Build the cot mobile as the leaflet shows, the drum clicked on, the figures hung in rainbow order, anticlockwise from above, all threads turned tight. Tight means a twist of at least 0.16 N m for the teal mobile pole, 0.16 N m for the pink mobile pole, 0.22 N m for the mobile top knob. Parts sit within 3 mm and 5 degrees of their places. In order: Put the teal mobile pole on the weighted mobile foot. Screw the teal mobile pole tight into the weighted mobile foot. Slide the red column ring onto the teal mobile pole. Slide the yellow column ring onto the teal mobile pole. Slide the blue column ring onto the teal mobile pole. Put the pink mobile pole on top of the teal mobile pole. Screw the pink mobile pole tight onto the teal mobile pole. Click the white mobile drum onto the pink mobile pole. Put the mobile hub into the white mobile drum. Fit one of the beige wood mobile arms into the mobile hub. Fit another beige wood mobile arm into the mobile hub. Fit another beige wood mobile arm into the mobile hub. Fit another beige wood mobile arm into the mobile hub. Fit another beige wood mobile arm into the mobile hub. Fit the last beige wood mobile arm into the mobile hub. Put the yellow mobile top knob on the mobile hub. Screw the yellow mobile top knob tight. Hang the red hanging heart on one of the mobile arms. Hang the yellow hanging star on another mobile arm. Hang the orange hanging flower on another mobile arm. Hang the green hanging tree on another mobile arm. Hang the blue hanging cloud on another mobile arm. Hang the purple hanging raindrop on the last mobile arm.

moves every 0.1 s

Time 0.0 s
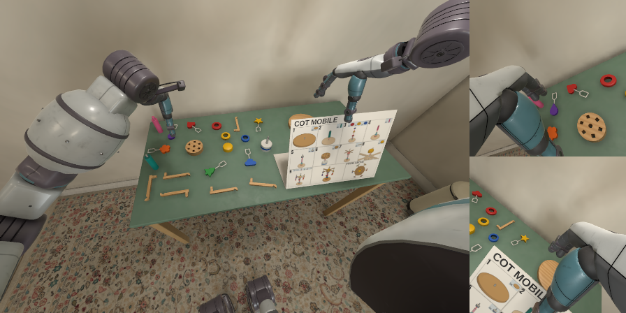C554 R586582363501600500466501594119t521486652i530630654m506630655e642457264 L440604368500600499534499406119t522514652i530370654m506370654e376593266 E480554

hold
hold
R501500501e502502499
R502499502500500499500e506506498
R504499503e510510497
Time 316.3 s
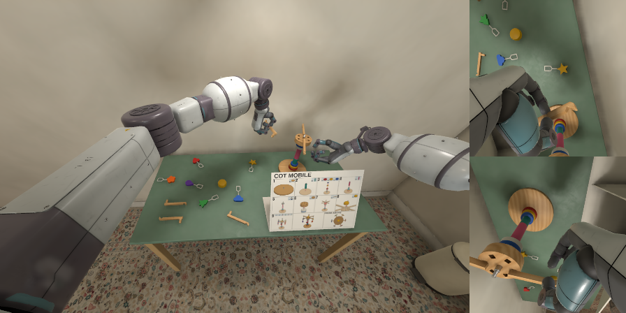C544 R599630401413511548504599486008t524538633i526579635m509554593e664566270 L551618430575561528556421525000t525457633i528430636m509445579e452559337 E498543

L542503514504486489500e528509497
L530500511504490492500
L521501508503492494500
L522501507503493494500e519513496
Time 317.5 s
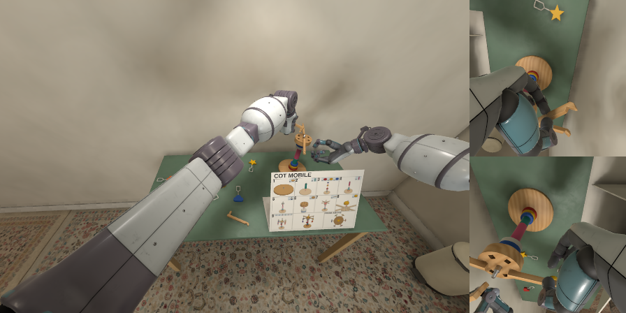C544 R599631401413511548504599486008t524538633i526579635m509554593e664566270 L587620443572535560519407531000t525457633i528430636m509445579e490577326 E498543

hold
L499500500500499500500
hold
hold
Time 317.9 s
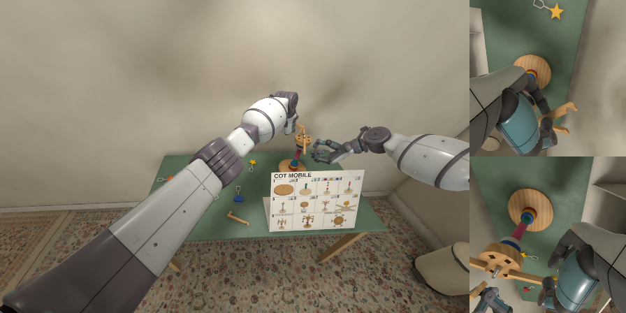C544 R599630401413511548504599486008t524538633i526579635m509554593e664566269 L587620443571534561519407530000t525457633i528430636m509445579e490578325 E498543

L500501500
L499503500
L499504500500499500500e501506498
L498505500e502509496
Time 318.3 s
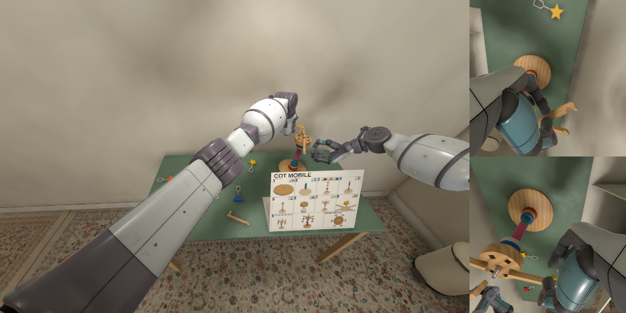C544 R599630401413511548504599486008t524538633i526579635m509554593e664566269 L587621443571534562519407530000t525457633i528430636m509445579e490579325 E498543

L499505500501499500500e502510496
L499505500e501509496
L500506499501499499500e502509496
L499506499e502509496
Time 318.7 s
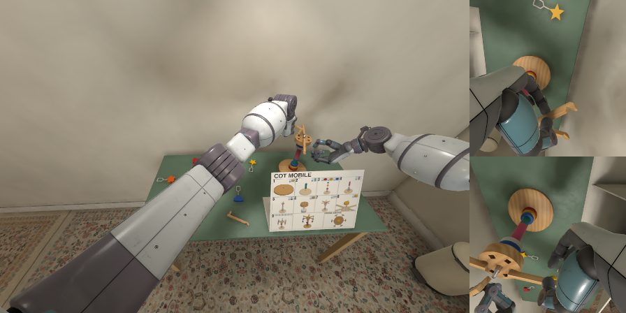C544 R599630401413511548504599486008t524538633i526579635m509554593e664566269 L586623443570533563518406530000t525457633i528430636m509445579e491582324 E498543

L499505499501498500500e502508496
L499506499e502507497
L500505500
L500504500
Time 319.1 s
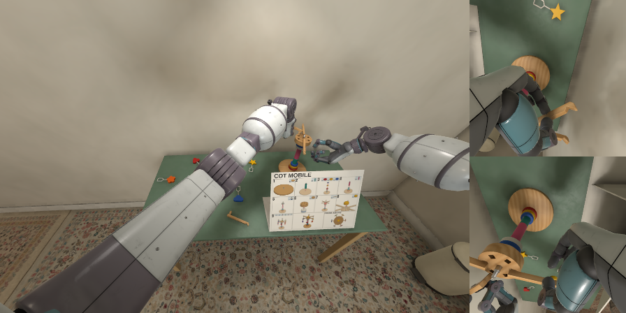C544 R599631401413511548504599486008t524538633i526579635m509554593e664566270 L586625443569533564517406529000t525457633i528430636m509445579e492585322 E498543

L501504500
L501502501
L502502501500501499500e499495503
L501501502501502499500e495496504
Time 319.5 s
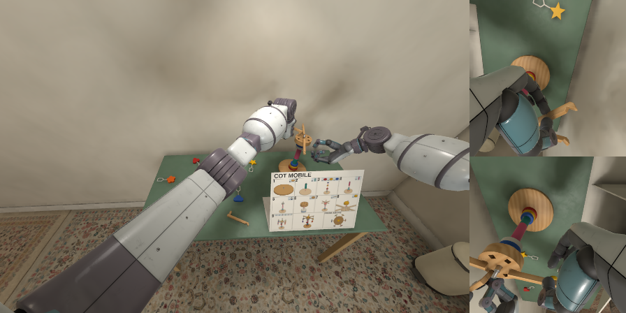C544 R599630401413511548504599486008t524538633i526579635m509554593e664566270 L587626443570532564517406529000t525457633i528430636m509445579e492584323 E498543

L500502502503502497500e489504503
L499502500506502494500
L498504498508501491500e474532496
L497506498509500489500e472536493
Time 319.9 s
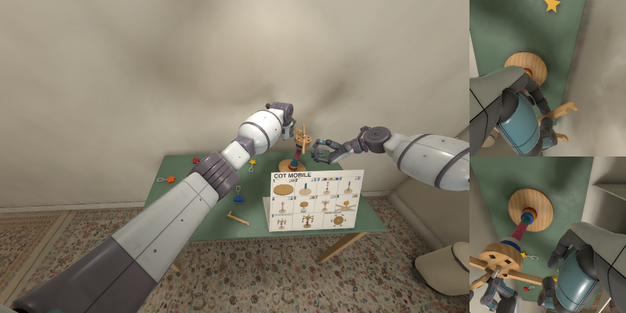C544 R599631401413511548504599486008t524538633i526579635m509554593e664566269 L587627443573523564511403522000t526457633i528430636m509445579e486590322 E498543

L497506498509500490500e475531493
L497505498508500492500e481522494
L499505498505501495500e487513496
L499506499e493505499
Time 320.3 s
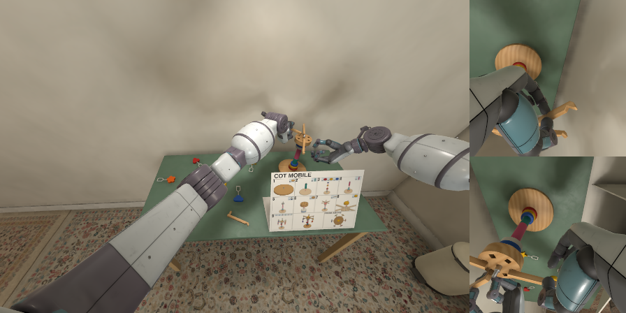C544 R599630401413510548504599486008t524538633i526579635m509554593e664566269 L586628443575508566500401512000t526457633i528430636m509445579e478599320 E498543

L500507500e497502500
L500505501e499500500
L500504500
hold
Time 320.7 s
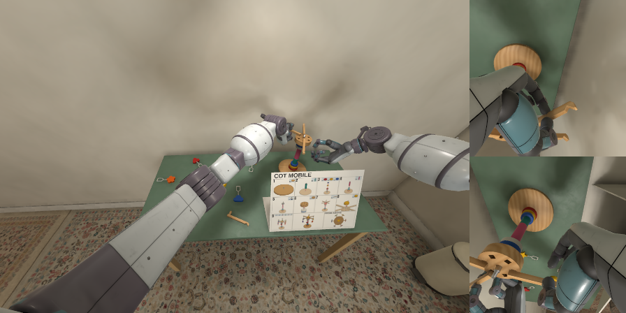C544 R599630401413511548504599486008t524538633i526579635m509554593e664566269 L586631442575508566500401512000t526457633i528430636m509445579e477600320 E498543

L500501500
hold
hold
L500499500t503488495i501511494
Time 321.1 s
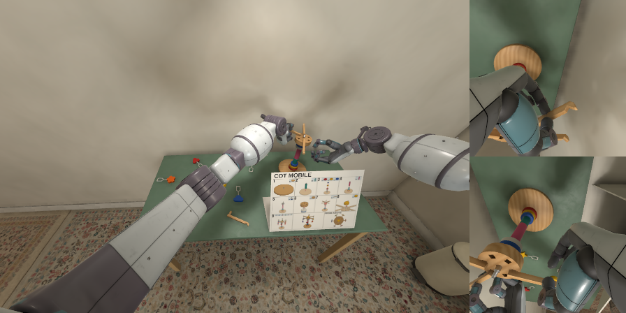C544 R599630401413511548504599486008t524538633i526579635m509554593e664566269 L586631442575508566500401512000t526457633i528430636m509445579e477600320 E498543

Lt501495498i500505498
Lt500501500i501500500
L500499500i501499500
Lt500501500
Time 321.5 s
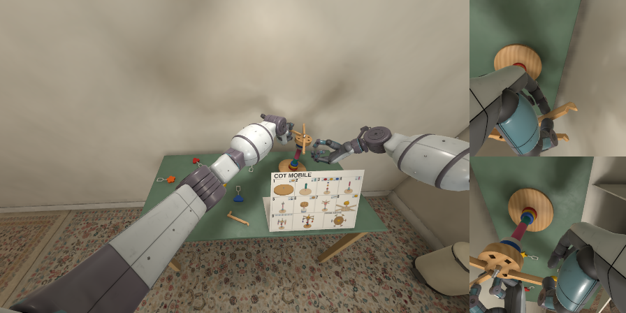C544 R599630401413511548504599486008t524538633i526579635m509554593e664566269 L586630442575508566500401512001t526459633i529429636m509445579e477600320 E498543

Lt500501500i500499500
L497500496t500502500i499498500e497508496
L491500492t500506500i499493499m500501503e492517492
L482500486t499505500i498493499m500500507e483526488
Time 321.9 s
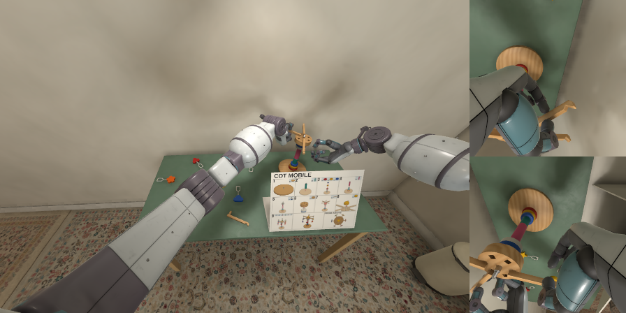C544 R599630401413511548504599486008t524538633i526579635m509554593e664566269 L584630441575508566500401512005t525461633i528426636m509445579e476603319 E498543

L473498482500502501500t499502500m500500507e473527489
L464495480499508504500t499499500i499499500m500500508e454513499
R499499499 L456494479498513508500t499498500m500500507e442498510
R497493497499498498500 L449493480496518511500m500501506e441488513
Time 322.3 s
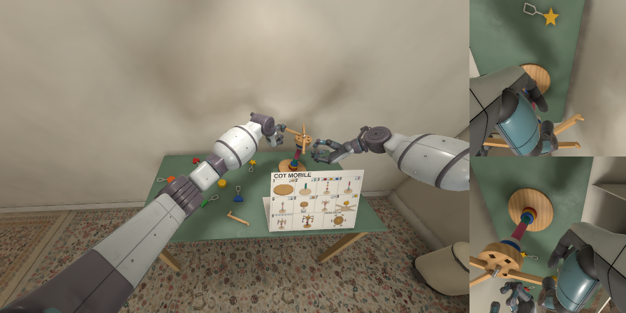C544 R599630401413511548504599486008t524538633i526579635m509554593e664566269 L569629432581515557509401513008t524462633i526422635m509445590e459609318 E498543

R494485493498494496500 L447494479496523513500e445481514
R488471486496487492500 L445490481497525515500e449475513
R481463479495481487500 L445490480498525516500e454475511
R470462477495476484500 L445491480499524516500e459477508
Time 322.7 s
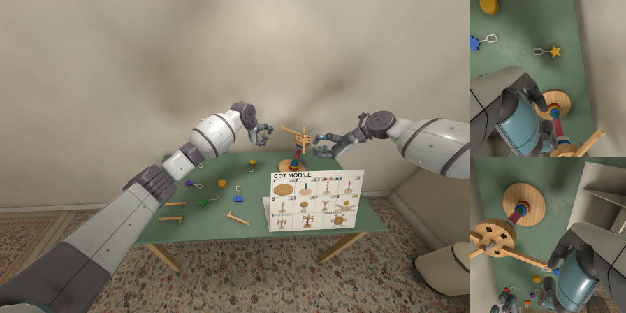C544 R593619393408525530520596483008t524538633i526579635m509554593e664561271 L547626422590534529533406510007t524462633i526422635m509446592e438601322 E498543

R461469477496473482500 L445492480501525515500e461479505
R452479480498472482500 L446490481502525515500e462479503
R446489483499472482500 L446490480503525515500e462479502
R442502485500473483500 L447491479505524515500e462480500
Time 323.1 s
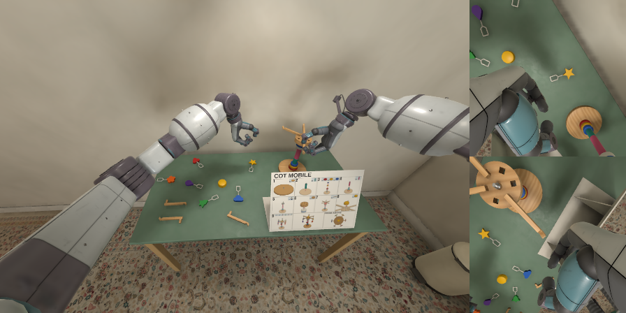C544 R575613384412548495548588493008t524538633i526579635m509554593e659557282 L525624412586552502552415492007t524462633i526422635m509446592e423594323 E498543

R442507488502475485500 L447490480506524514500e461480497
R442514489503477487500 L448489479507524514500e461480495
R443518491504479488500 L448490478507525513500e460482492
R443522492505481488500 L448490478508525512500e458483489
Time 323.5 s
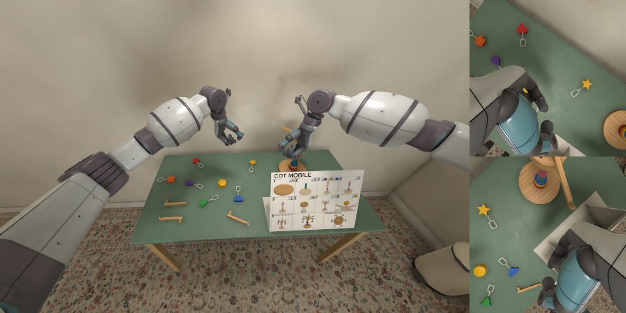C544 R552620379428563472562577515008t524538633i526579635m509554593e648558298 L504621403572567482559427465007t524462633i526422635m509446592e406587321 E498543

R444523494506482489500 L448489479508524512500e457483486
R444526493506483490500 L448491477509524511500e456484483
R446527494507483491500 L448491477510524510500
R446527494508484492500e463508530 L448489477510525509500
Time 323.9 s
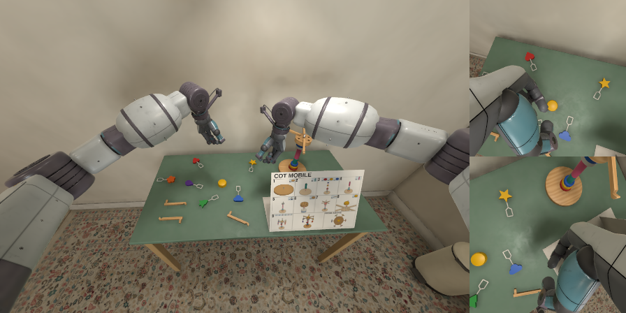C544 R531630376446575462565566537008t524538633i526579635m509554593e634561312 L482617393553580471553443437007t524462633i526422635m509446592e388581314 E498543

R447529494508485493500e461508528 L449490476510525509500
R447529494508485493500e460509527 L449491476511524509500
R448530495508486494500e458511525 L449491476511524508500e456493464
R448531494509486494500e457512523 L449492475511524507500e457495460
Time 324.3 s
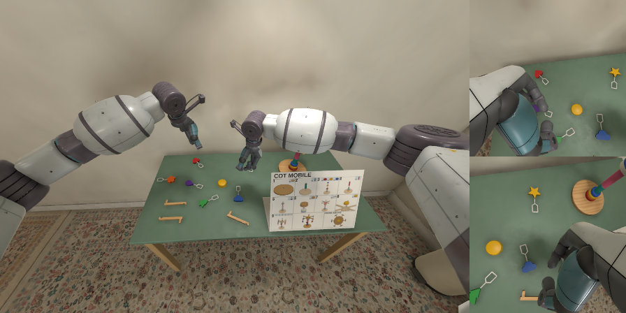C544 R510643374461583461561555557008t524538633i526579635m509554593e617565323 L460614384532590470532460414007t524462633i526422635m509446592e370576301 E498543

R448530494510486494500e457512521 L449490475512525507500
R448529494510486495500e455512519 L449490474512525507500
R448530493510486496500e455514517 L449492473512525507500
R449529493511486496500e455513514 L448491474513524506500
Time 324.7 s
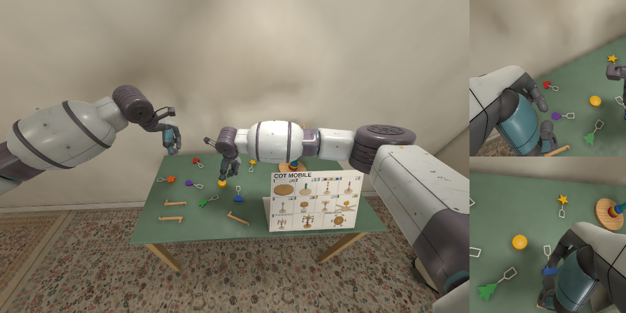C544 R490655372475591466551542575008t524538633i526579635m509554593e599570331 L439611373513597479503479402007t524462633i526422635m509446592e352571282 E498543

R449530492512487496500e454515512 L448492474513524506500
R448530493513487497500e454515509 L449492474513524506500
R448529492513487498500e453515507 L453493475513523505500
R448528491514486498500e454515505 L464495481510517503500
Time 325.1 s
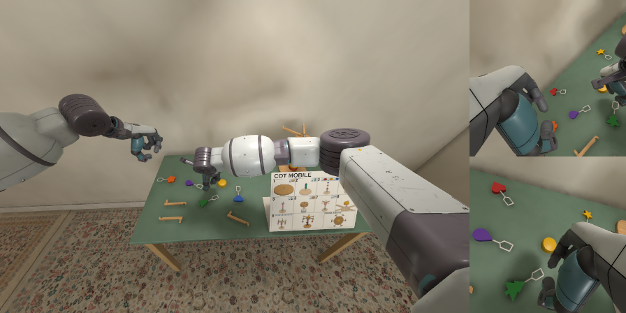C544 R470667369485596478537526589008t524538633i526579635m509554593e579576336 L419608364501600496472496404007t524462633i526422635m509446592e338562257 E498543

R449529490514486499500e454516502 L476497487507511502500
R449529489515486500500e455518500 L489500494503506501500
R449526491515487501500e457517498 L496499499
R449525489516487502500e458519496
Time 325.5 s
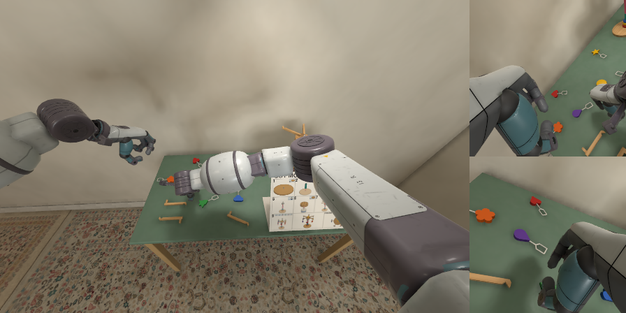C544 R448679365488599495518507598008t524538633i526579635m509554593e560582336 L414607362499600500465500406007t524462633i526422635m509446592e334558247 E498543

R453523489516487502500e462518494
R463516490513490502500e471513494
R476510493509493502500
R489505497
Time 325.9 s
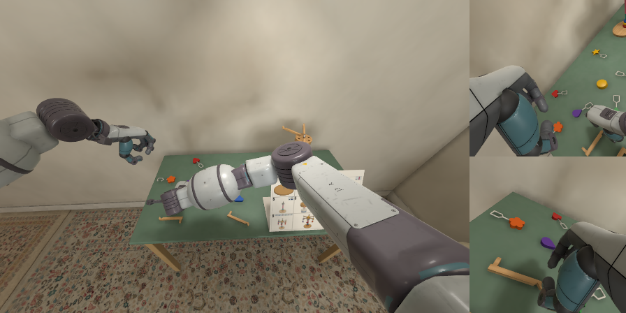C544 R435684362486599509504492600008t524538633i526579635m509554593e548587334 L414607362500600500465500406007t524462633i526422635m509446592e335558247 E498543

hold
hold
hold
hold
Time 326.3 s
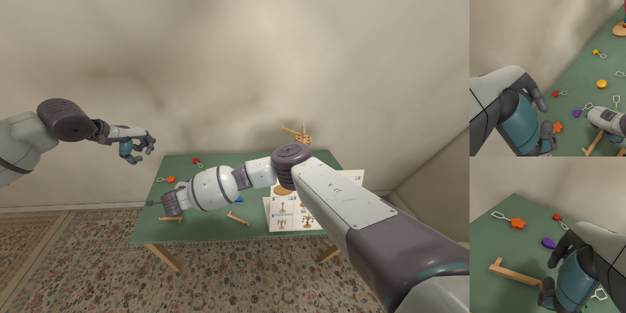C544 R434685362486599509505491600008t524538633i526579635m509554593e547588333 L414607362500600500465500406007t524462633i526422635m509446592e335558247 E498543

L500500500
R499501500
R495507501
R489515502500499500500
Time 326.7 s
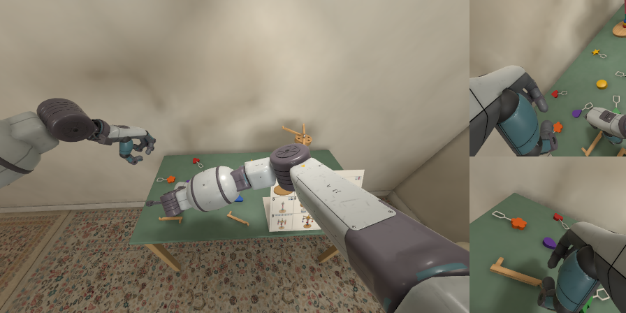C544 R433686363485599509504491600008t524538633i526579635m509554593e546589333 L414607362500600500465500406007t524462633i526422635m509446592e334558247 E498543

R484525503e481514492
R483529503e481523487
R488526503e490529484
R495520501e497524487
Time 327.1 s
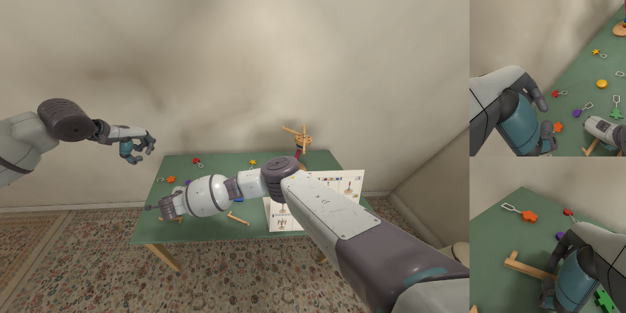C544 R428697364486599509504492600008t524538633i526579635m509554593e540597328 L414607362500600500465500406007t524462633i526422635m509446592e335558247 E498543

R500513501
R500507500
hold
R501503500
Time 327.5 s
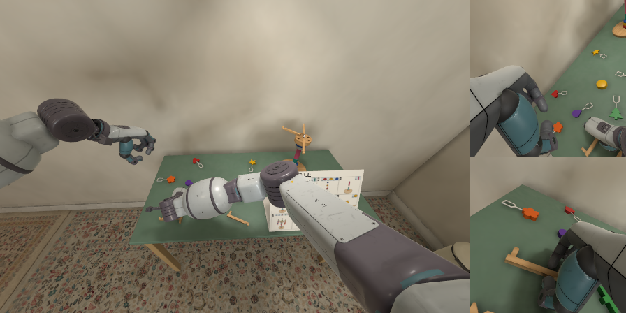C544 R427699364485599509504492600007t524539632i526579635m509554593e539601327 L414607362500600500465500406007t524462633i526422635m509446592e334558247 E498543

Rt500499501
hold
Rt500499502
Rt500501501i501497500
R500502501t500503501i501495500
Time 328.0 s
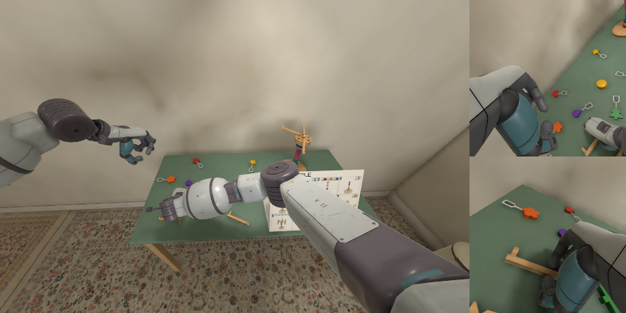C544 R427699364485599509504492600006t524540632i527577635m509554593e540601327 L414607362500600500465500406007t524462633i526422635m509446592e335558247 E498543

hold
Rt500503501i500495500
Ri500495500
R501501501t500502501i501495500
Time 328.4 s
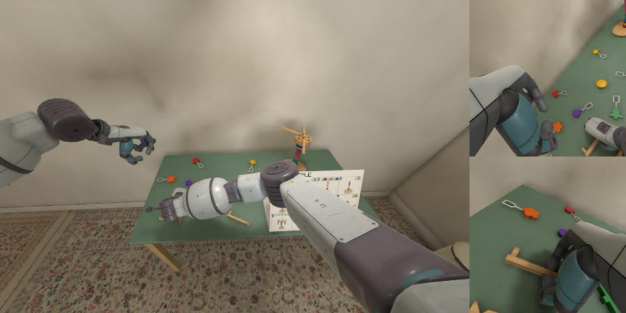C544 R427699364485599509504492600000t524542633i527572636m509554593e539601327 L414607362500600500465500406007t524462633i526422635m509446592e335558247 E498543

Rt500500499i500498499
Rt500505497i501494496m500500497
Rt501510495i502490494m500499496
Rt501512495i502489494
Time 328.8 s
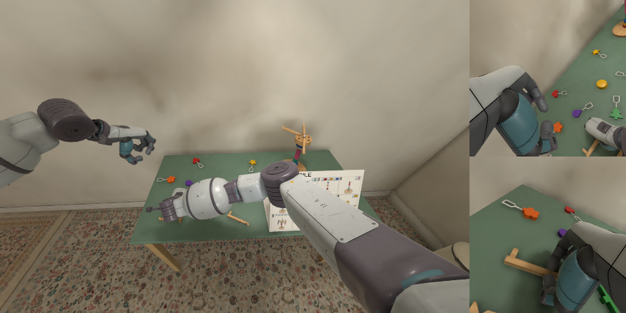C544 R427699363485599509504492600000t524543632i527570635m509554590e540601327 L414607362500600500465500406007t524462633i526422635m509446592e335558247 E498543

R501498501t501513495i502488494m500500496
R501494501m500500496
R502485502500498500500t501509497i502491496m500500496
R505472503498496500500t501505498i501494497m500500496e514480512
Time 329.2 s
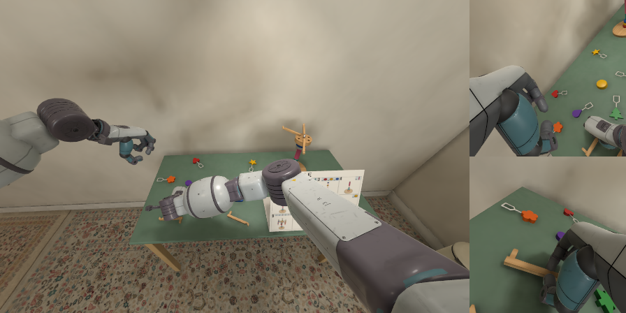C544 R428695364485599509502491600000t524544632i527571635m509554585e541599327 L414607362500600500465500406007t524462633i526422635m509446592e335558247 E498543

R515465508495490499500m500500496e528468518
R528465514491482497500m500500496e543458521
R540470520487475496500t501507497i501492496m500501497e552452521
R546472523485471495500t502509496i502491495m500501498e551446519
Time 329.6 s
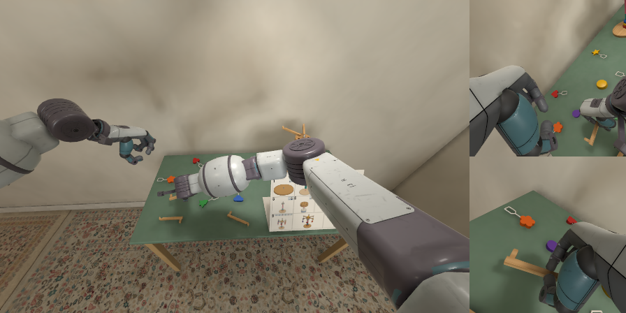C544 R440682369490599493476504597000t524543632i527571635m509555580e555584335 L414607362500600500465500406007t524462633i526422635m509446592e335558247 E498543

R546474523486470494500t502510496i502490495m500501498e542446515
R542476521488471494500t502511495i503489494m500501499e530450510
R538478519489472494500t502512494i503487493m500501499e519456507
R537479519491473493500i502487493e511459506
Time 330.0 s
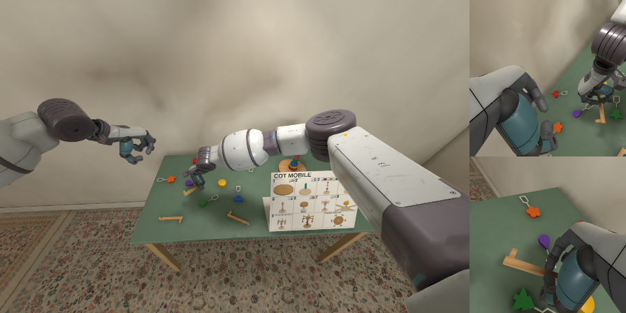C544 R458673377505597477442522578000t525544632i530570635m509556579e569565340 L414607362500600500465500406007t524462633i526422635m509446592e335558247 E498543

R537479519492474492500t501514494i500486493e509470504
R538478518492473492500e510483501
R540477518493471491500e509492500
R542477519494470490500e506494500
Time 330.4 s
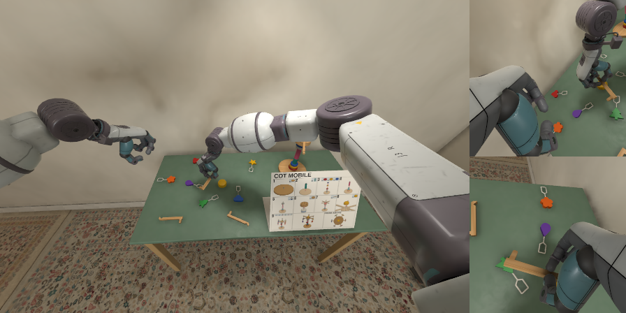C544 R472665383523594474423534554000t523544633i527570636m509556579e573556341 L414607362500600500465500406007t524462633i526422635m509446592e335558247 E498543

R544477518495468489500e502493501
R546476519496467488500e501490501
R547475519498466487500e500486501
R547477517499466487500e501484501
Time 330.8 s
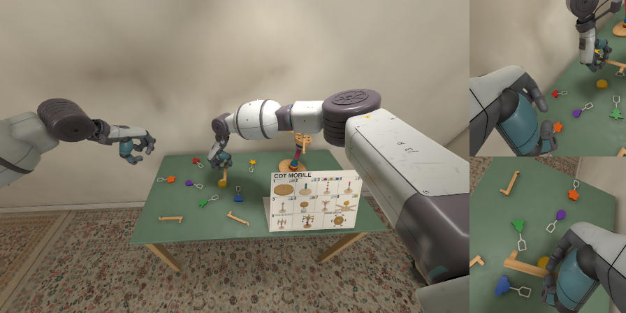C544 R493654392550586489414550509000t523544633i527570636m509556579e575552341 L414607362500600500465500406007t524462633i526422635m509446592e335558247 E498543

R548477517501466487500e505481500
R549476517502467487500e509479499
R550477517503467487500e514477498
R550477517505467488500e520476496
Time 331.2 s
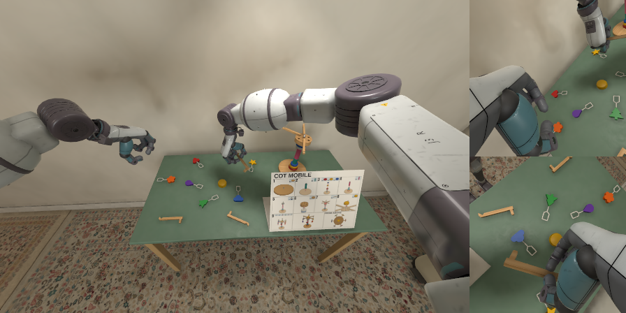C544 R513644400561577519428564474000t523544633i527570636m509556579e579543340 L414607362500600500465500406007t524462633i526422635m509446592e335558247 E498543

R551479516506466489500e528475493
R552477516508466490500e534473490
R553479516509467490500e539475486
R554479517510468491500t504513494i503487492e545477482
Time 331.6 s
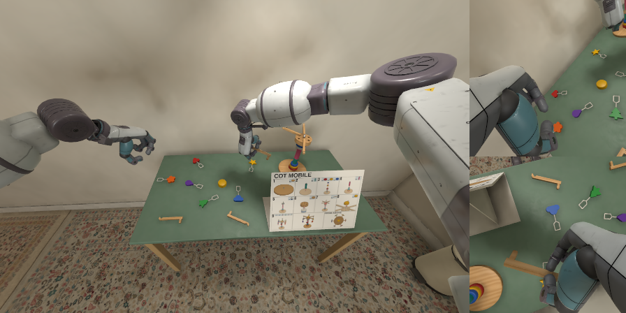C544 R534635408553565555455576454000t523544633i527570636m509556579e593533336 L414607362500600500465500406007t524462633i526422635m509446592e335558247 E498543

R554479517511468493500e550478478
R556482517512468494500t503510495i502490494e556484473
R556480518513468496500t502509496i501491495e561487466
R555480519514468497500t501506497i500493496e562491461
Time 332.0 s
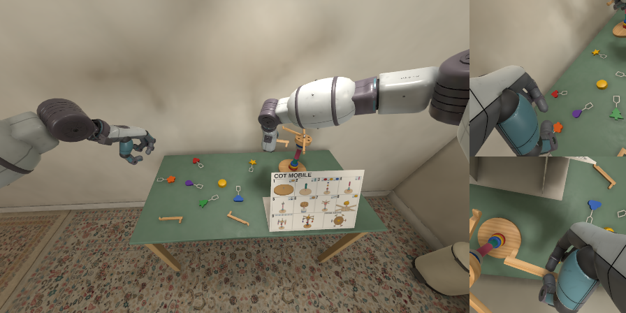C544 R555627417525550583482587454000t525543633i528570636m509556579e615526325 L414607362500600500465500406007t524462633i526422635m509446592e335558247 E498543

R554483517514469498500t501507497e562501457
R547486515512473499500t501508496i501492495e555509459
R535489512509481500500t502510495i502490494
R520494507506489500500t502512495i502489494
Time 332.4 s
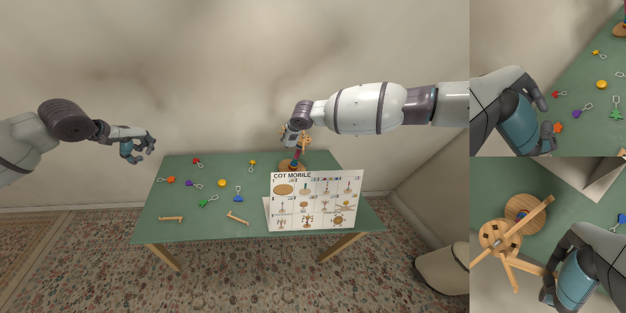C544 R570621423496536593496593463000t525543633i527570636m509556579e636528310 L414607362500600500465500406007t524462633i526422635m509446592e334558247 E498543

R507498503503495500500t502513494i502488493
Rt502510496i502491495
Rt501507497i501494496
hold
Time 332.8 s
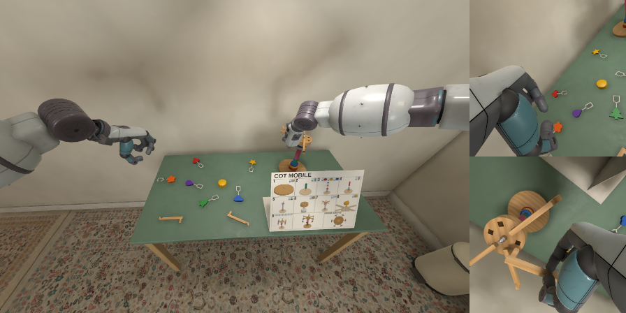C544 R571620424494535594498594465000t525543633i527570636m509556579e639528308 L414607362500600500465500406007t524462633i526422635m509446592e335558247 E498543

Ri501494497
hold
R500501501
R500501501
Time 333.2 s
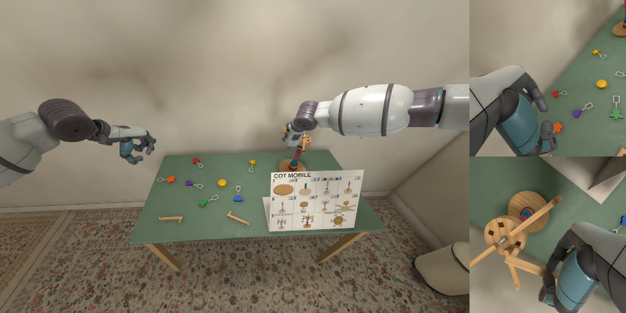C544 R571621424494535594497594465000t525543633i527570636m509556579e639528308 L414607362500600500465500406007t524462633i526422635m509446592e335558247 E498543

hold
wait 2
R500502499
R500504499
R501505499501501499500
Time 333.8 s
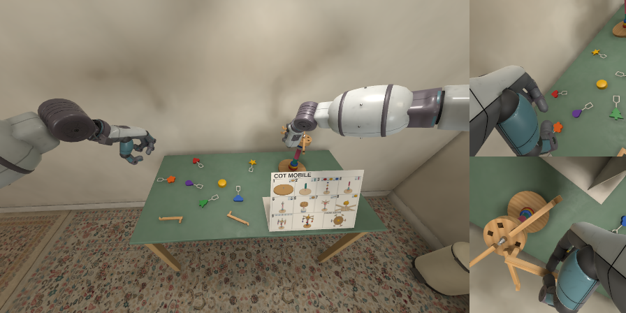C544 R571621424494535594497594465000t525543633i527570636m509556579e639529308 L414607362500600500465500406007t524462633i526422635m509446592e335558247 E498543

R501505500
R501506500501501498500
R501506499501500498500
R501506499501500498500
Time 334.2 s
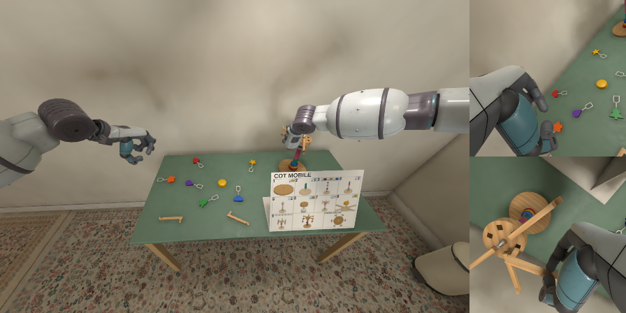C544 R572623424496534594499594466000t525543633i527570636m509556579e638530309 L414607362500600500465500406007t524462633i526422635m509446592e335558247 E498543

R501506499501501499500
R501505500501501499500
R500505499
R500504500
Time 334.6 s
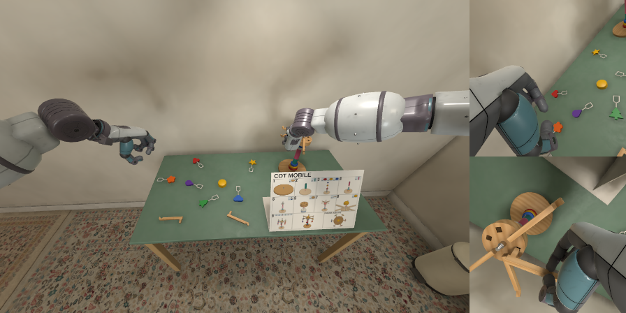C544 R572626423497532595500595468000t525543633i527570636m509556579e638531309 L414607362500600500465500406007t524462633i526422635m509446592e335558247 E498543

R500504500
R500503502
R499502502501501500500
R499501503502502500500
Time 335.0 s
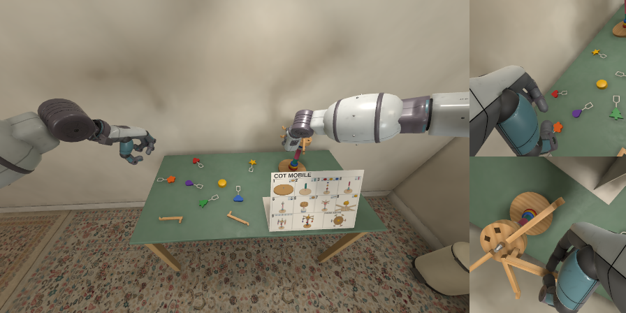C544 R572627424497532595500595468000t525543633i527570636m509556579e637532310 L414607362500600500465500406007t524462633i526422635m509446592e335558247 E498543

R499502502504502501500
R500503500508502501500
R501504498511501502500
R502505496513500503500i501493496
